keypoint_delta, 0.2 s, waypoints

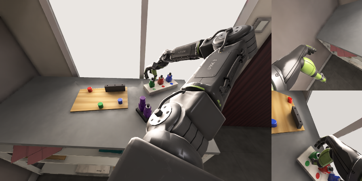R 103 450 635, 1 100 -1, -68 2 73, 44, tips 15 17 124, 24 76 125, 6 77 125, -10 40 66, -21 39 59. L -548 339 72, 0 100 0, 89 0 -46, 96, tips 15 12 123, 21 -106 124, 4 -106 125, -13 -107 122, -28 -104 102. Base. Head -63 41. Camera 571, 0 66 75, 100 0 0

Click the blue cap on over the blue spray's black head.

R443513465496500492500500506t500500500i500500500m500500500r500500500l500500500 L500500500500500500500500500 B500500500 E500500
